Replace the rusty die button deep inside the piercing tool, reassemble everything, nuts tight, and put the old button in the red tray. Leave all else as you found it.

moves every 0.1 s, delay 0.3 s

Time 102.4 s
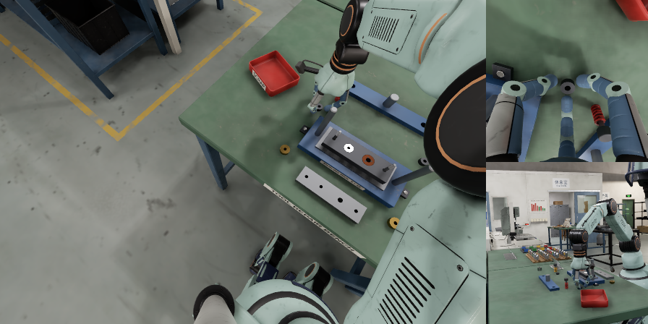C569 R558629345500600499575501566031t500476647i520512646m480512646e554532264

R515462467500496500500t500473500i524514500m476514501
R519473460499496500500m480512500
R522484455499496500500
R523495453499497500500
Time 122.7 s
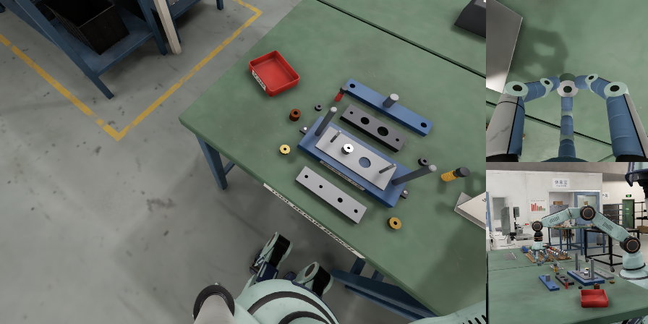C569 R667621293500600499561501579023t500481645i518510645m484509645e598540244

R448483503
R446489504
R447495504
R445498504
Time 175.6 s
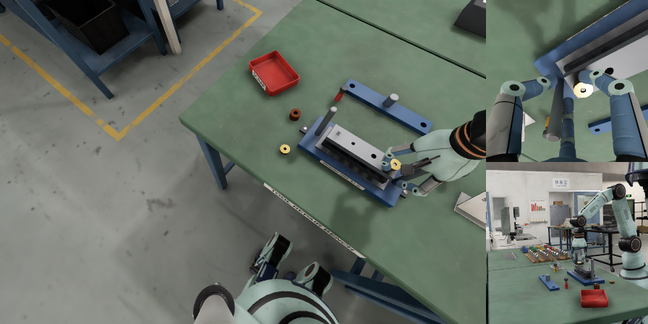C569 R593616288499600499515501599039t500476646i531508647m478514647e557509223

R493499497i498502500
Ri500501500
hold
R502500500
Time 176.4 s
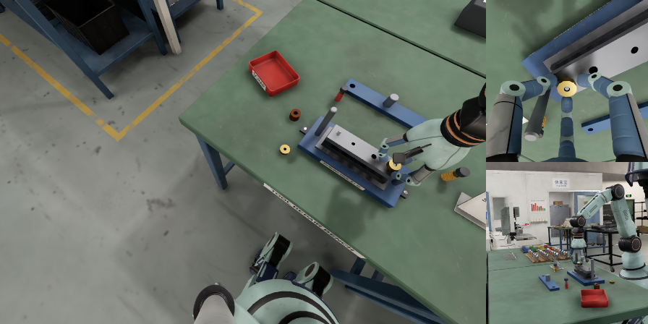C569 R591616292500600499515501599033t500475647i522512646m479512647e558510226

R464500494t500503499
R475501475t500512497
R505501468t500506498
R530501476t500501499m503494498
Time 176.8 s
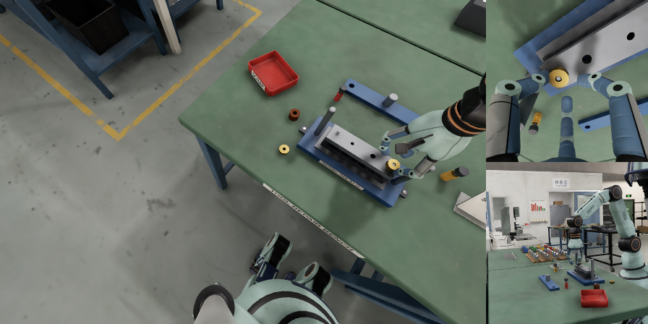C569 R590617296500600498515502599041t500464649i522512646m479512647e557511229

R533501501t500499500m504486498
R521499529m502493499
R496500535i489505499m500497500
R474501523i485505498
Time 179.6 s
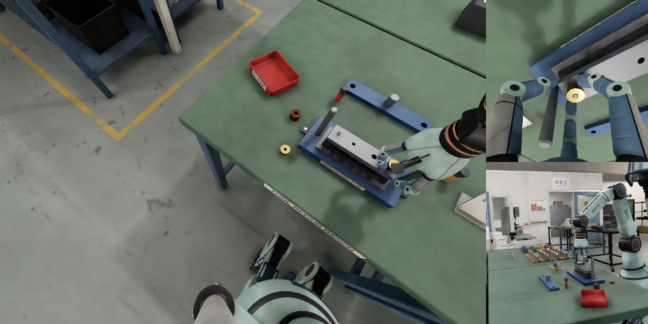C569 R590617286500600499515501599036t500476646i522513647m477517648e555508221

R483499494500478500500i491502498m499501501
R493499497501461500500i498501500
R500501501500471500500i501500500m499501500
R501501501500489500500i503499501
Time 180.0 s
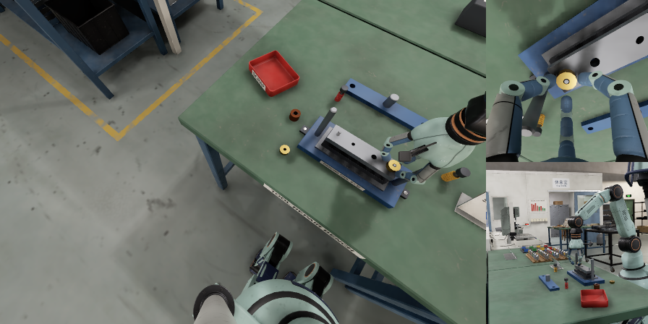C569 R591617292499600499513501599033t500475646i522512646m479511646e557510225

hold
R500499500500500500500t500505500i497497500m504498500
R500500500i496498500
Ri496498500m504498500
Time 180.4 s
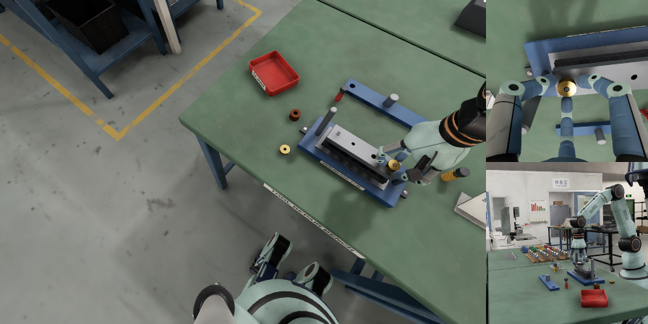C569 R590617292500600499475501597033t500475646i521513646m478512647e557509225

Rt500501500i499500500m501499500
Rt500506497i492495496m508495496
Rt500512495i485491492m515492492
R500500500500503500500t500510496i487493494m513493494
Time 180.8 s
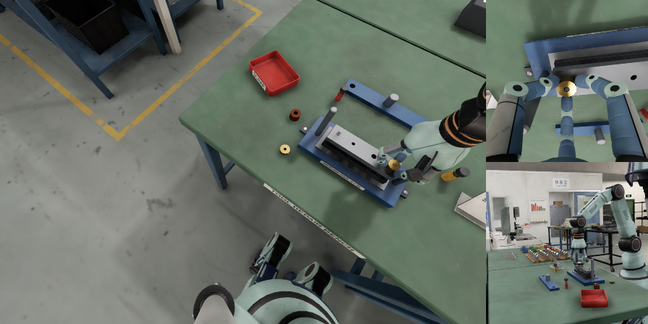C569 R590617292500600499475501597026t500479647i518511647m481510647e557509225

R500499500500517500500t500512495i486492493m514492493
R500499500500532500500t500514494i483490491m516490491
R500499500500539500500t500515493i481490489m517488490
R499499500500541500500t500516491i478491487m517485488
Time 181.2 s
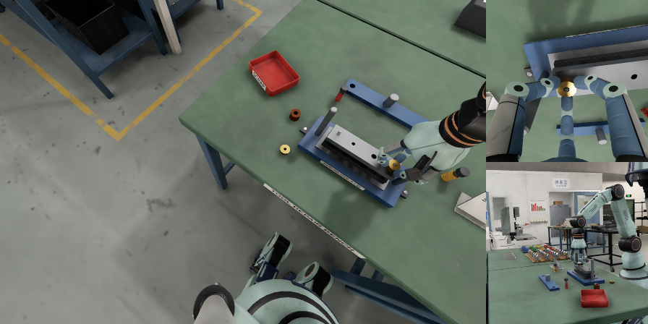C569 R590617292500600499480501598022t500481646i517509646m484510645e557509225

R499499500500541500500t500518491i475492486m516482487
R499499500500538500500t500519490i472493485m516479486
R499499501500524500500m515478486
Ri472495484m514477486
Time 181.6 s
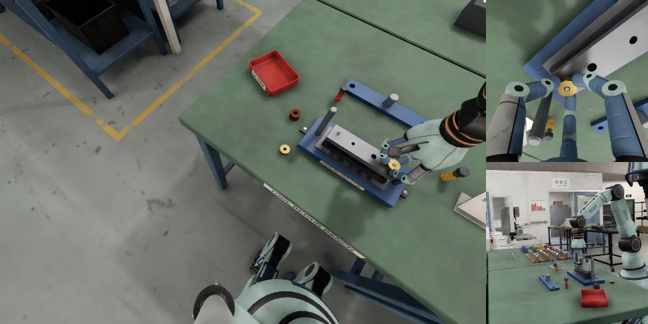C569 R590617291500600499536501593021t500482646i519506645m489513645e557510225

Ri472495485m513476486
hold
Rt500514493i480493489m512482490
Rt500505498i492499497m504494497
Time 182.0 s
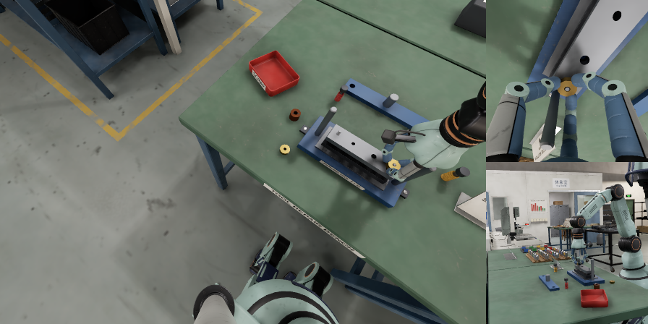C569 R590617291500600498561502579021t500482646i518505645m489514645e557510225

Rt500499500i501501500m499501500
Rt500497500i502502500m497502500
Rt500496500i503503500m496502500
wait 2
Rt500499500i501503501m496499501
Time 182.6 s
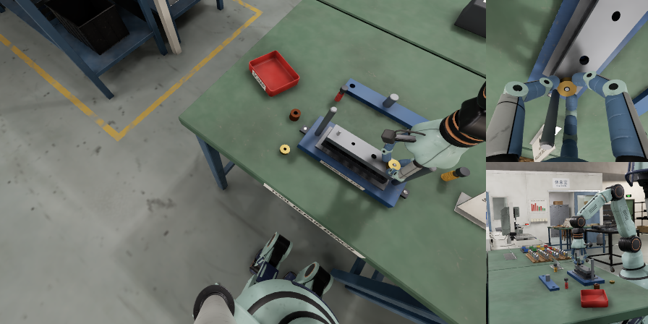C569 R590617292500600499561501579026t500478646i520506645m487516645e557510225

R498498500500501500500t500497500i501504501m494498501
R493486501500504500500i501505501m493498501
R485474504500507500500
R471475509501508500500m497499501
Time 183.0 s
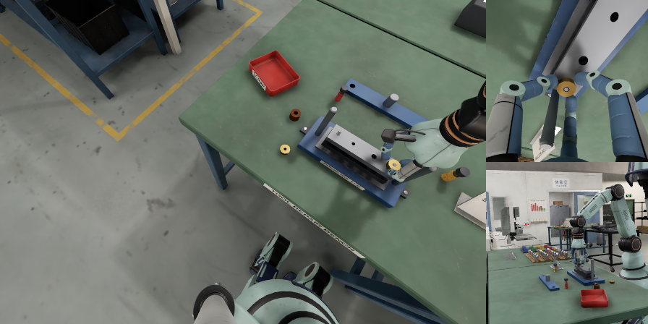C569 R590617292499600499561501579031t500476646i522509646m484516645e557510225

R458484512500508500500
R451492515500508500500
R450498515500508501500
R450500515500508501500i500501500m499500500
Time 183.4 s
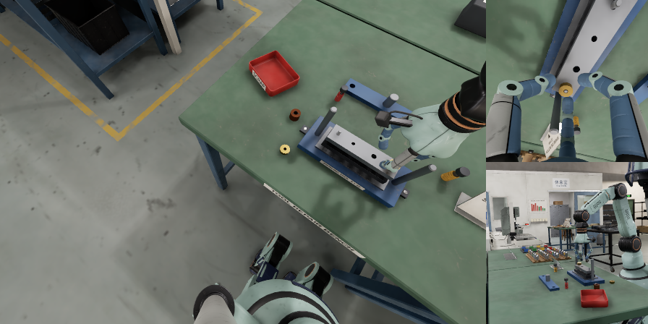C569 R580608294500600499569500572037t500474646i523513646m478514646e554508221

R449501515500508501500
R449501515500508501500
R448501516500509501500
R449505516500509501500
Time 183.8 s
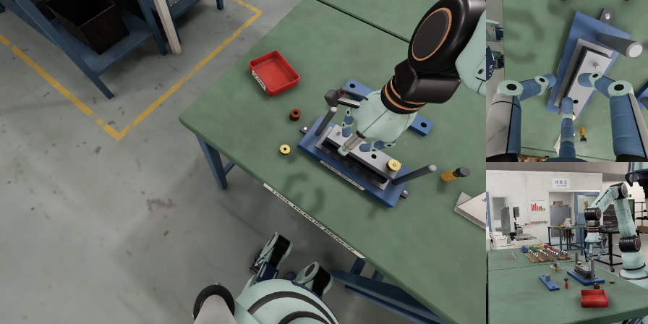C569 R558606301501600499577500563037t500473646i523513646m477514647e552508221

R453512514501508501500
R470528509501508501500
R486543505500508501500
R496544502500508501500
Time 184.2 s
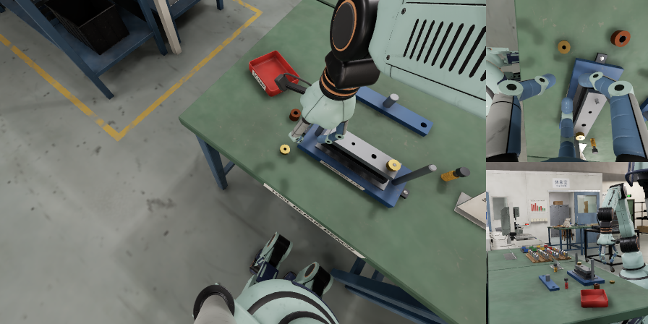C569 R536608307501600499585500553038t500473646i523514646m476514647e549509228

R500536500501508501500
R501520499
hold
R500500500500500500500
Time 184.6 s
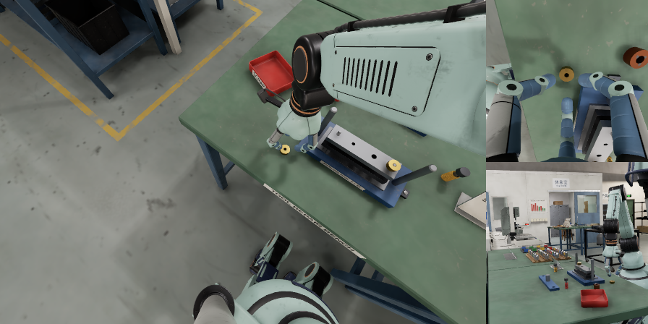C569 R530624309500600499591501542038t500473646i523514647m476514647e547513238

hold
R500501500
R500508500
R500515500
R500514500
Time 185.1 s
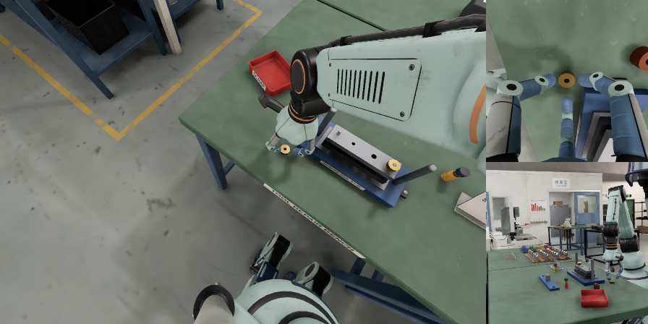C569 R530628309500600499592501539038t500473646i523514647m476514647e547514240

R500509500
R500505500
hold
hold
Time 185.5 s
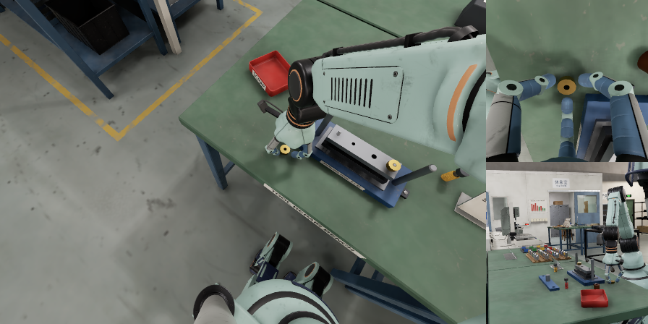C569 R530633309500600499592501539038t500473646i523514647m476514647e546515243

Rt500504501i496497500m505497500
hold
Rt500504500
Rt500505500i496498500m505497500
Rt500503499i497499499m503498499
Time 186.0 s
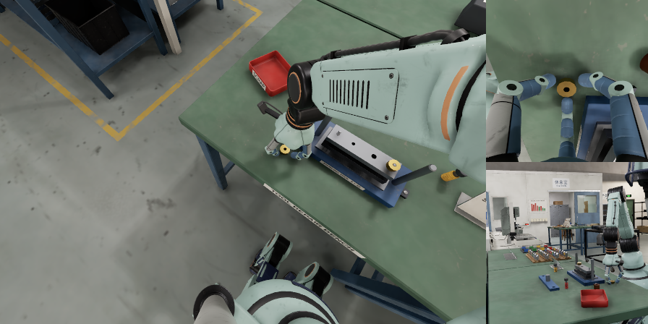C569 R530634309500600499592501539037t500474646i523513647m477514647e546516243

Rt500508497i491495496m509494496
Rt500512495i485491493m515491492
Rt500510496i487493494m513492493
Rt500510496i488493494
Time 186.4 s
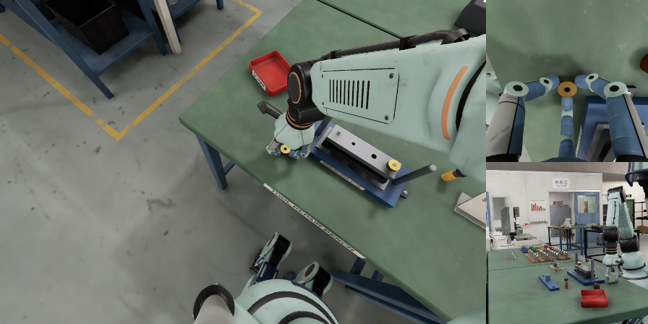C569 R530634309500600499592501540025t500479647i518510647m482511647e546516243

R500498500
R500495500i487492493m513494493
R500492500
R500491500t500511495m514493493
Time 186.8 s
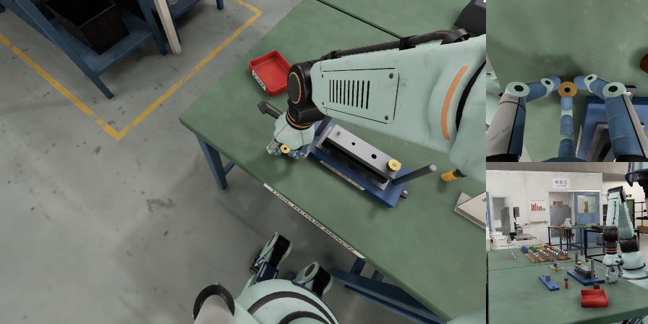C569 R530634309500600499592501540021t500481646i516510646m484509646e546516243

R500494500i486492492
hold
Ri485491492m514493493
Rt500512495m515493492
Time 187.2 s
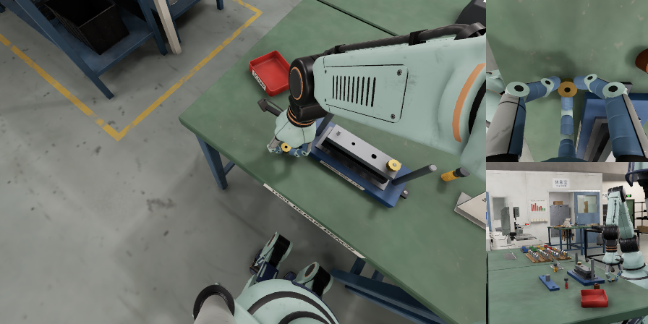C569 R530631309500600499592501540021t500481646i517509646m484509646e546515242

R500497500
R500484500
R501469500
R505458500
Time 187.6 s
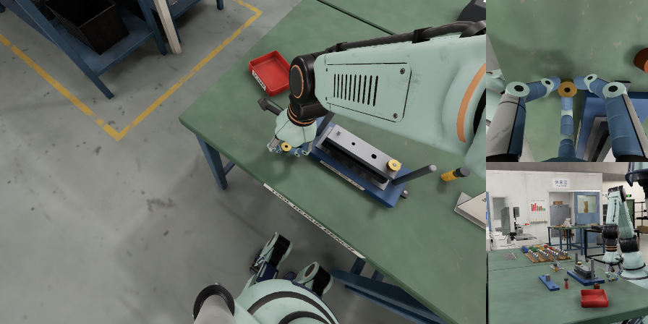C569 R530630309500600499592501540021t500481646i516509646m484509646e546515241

R509454501
R516453503t500513493i483490490m517492491
R522455504
R531463504
